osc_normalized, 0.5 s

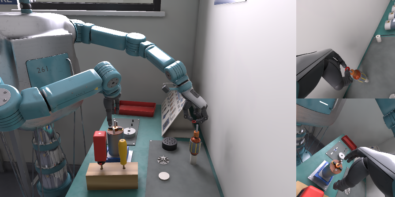R 391 21 241, 0 0 -100, -39 92 0, 80, tips 15 -1 124, 24 94 125, 7 95 125. L 671 192 206, 0 -1 -100, -100 5 0, 5, tips 18 -32 107, 18 -60 108, 7 -45 63. Base. Camera 832 -574 619, -40 83 -38, 90 44 1

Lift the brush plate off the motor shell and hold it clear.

[-0.100, 0.228, -0.095, 0.000, 0.000, 0.000, -0.67, 0.000, 0.000, 0.000, 0.000, 0.000, 0.000, 0.000, 0.000, 0.000, 0.069, 0.032, -0.005, 0.005, -0.001, 0.011, 1.00, 0.000, 0.000, 0.000, 0.000, 0.000, 0.000, 0.000, 0.000, 0.000, 0.000, 0.000, 0.000]
